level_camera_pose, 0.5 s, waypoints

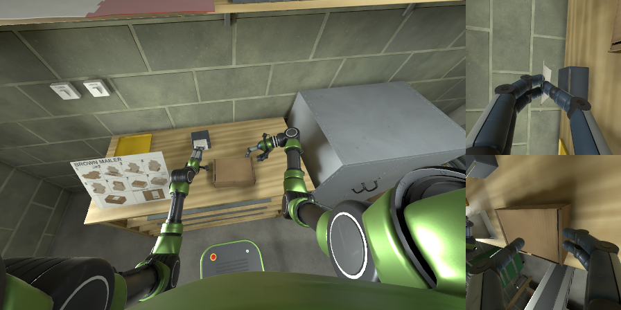R 115 776 494, -50 87 -3, 86 50 6, 60, tips 0 -39 145, 12 38 146, -12 38 146. L -179 749 521, 21 11 97, -2 99 -11, 0, tips 0 4 145, 12 -7 146, -12 -7 146. Base. Head -9 57. Camera 925, 0 84 55, 100 0 0
R529694374450587497586550506060t500500500i500500500m500500500 L455687380521511597498599489000t500500500i500500500m500500500 B500500500 E500500

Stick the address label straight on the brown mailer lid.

R529694374450587497586550505061i500501501 L477682364528517595498599483000t500474483i500525486m500522487
